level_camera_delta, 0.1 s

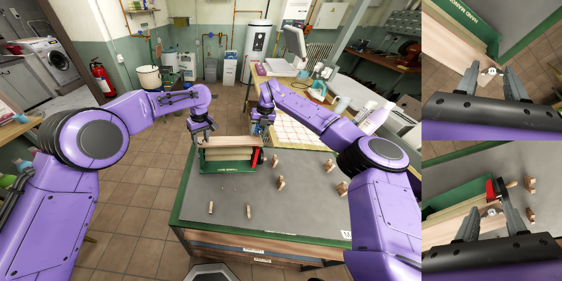R 223 437 508, 0 100 0, 99 0 -17, 46. L -45 436 454, 0 100 0, -87 0 -50, 45. Base. Camera 1499, 0 69 72, 100 0 0

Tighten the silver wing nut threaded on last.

R500499500500484500500 L500500500500484500500 B500500500
